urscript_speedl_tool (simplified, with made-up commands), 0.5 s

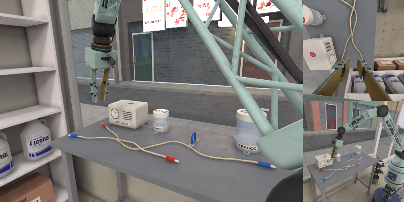R -270 204 931, -19 96 22, -69 2 -73, 32. Base. Camera 435, -1 24 97, 100 3 0

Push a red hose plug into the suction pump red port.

speedl(in_tool([-0.080, -0.102, 0.207, 0.08, -0.29, 0.24]), a=5)
rq_move(220)
set_base([0.000, 0.000, 0.000])
